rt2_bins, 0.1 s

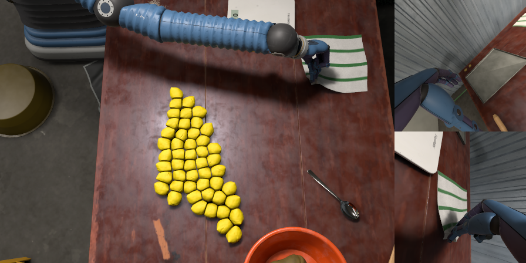R 1026 -700 803, 28 -40 -87, 76 65 -5, 0, tips 15 25 145, 16 39 141, 6 38 73, -9 34 60. L 805 -3 1058, 0 0 -100, -100 0 0, 116, tips 15 27 139, 23 -111 142, 6 -111 142, -11 -112 137. Camera 758 -1289 2051, -7 31 -95, 100 0 -7

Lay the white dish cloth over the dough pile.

0 122 122 129 128 128 128 255 128 128 128 128 128 128 128 128 128 128 128 128 128 128 128 128 128 128 0 128 128 128 128 128 128 128 128 128 128 128 128
